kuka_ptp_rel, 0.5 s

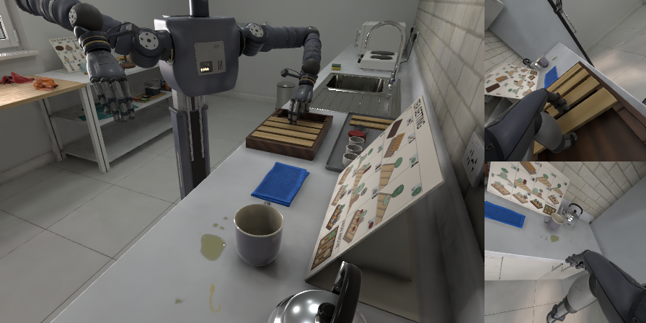R joints 34 123 -31 129 101 -45 26, 388 -412 1125, 0 0 -100, 100 0 0, 96, tips 15 -12 123, 21 106 124, 4 106 125, -13 107 122, -28 104 102. L joints 46 90 -67 135 91 -30 -23, 365 224 952, 11 -14 -98, -49 85 -18, 47, tips 15 -16 124, 24 -78 125, 6 -78 126, -10 -42 59, -22 -41 54. Torso joints 715. Base. Camera 1137 -576 1364, -71 51 -48, 58 82 0

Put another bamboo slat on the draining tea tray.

R: PTP_REL {A1 -0.19, A2 -0.06, A3 0.26, A4 0.00, A5 -0.09, A6 -0.08, A7 0.19}
L: PTP_REL {A1 2.37, A2 4.25, A3 3.12, A4 -8.81, A5 21.15, A6 -7.18, A7 -19.99}
L: GRIP(54.2)
L: SET_thumb({thumb_x 0.1, thumb_y 1.6, thumb_z 0.0})
L: SET_index({index_x 0.0, index_y -1.9, index_z 0.0})
L: SET_middle({middle_x 0.0, middle_y -1.4, middle_z 0.0})
L: SET_ring({ring_x 0.1, ring_y 0.3, ring_z 3.3})
L: SET_little({little_x 0.5, little_y 1.8, little_z 4.1})
